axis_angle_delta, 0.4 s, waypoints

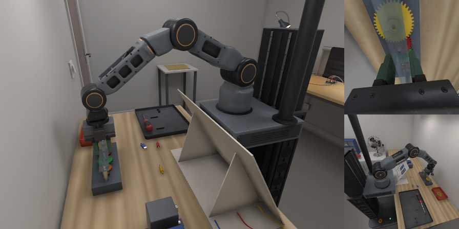R 623 85 94, -1 0 -100, -100 -1 1, 29. Base. Camera 566 717 498, -26 -86 -43, -96 29 -1

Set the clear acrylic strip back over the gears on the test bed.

position: 0.0 -0.1 -0.5; rotation: 0.05 -0.97 0.23 0.1; gripper: 4.0
base: 0.0 0.0 0.0
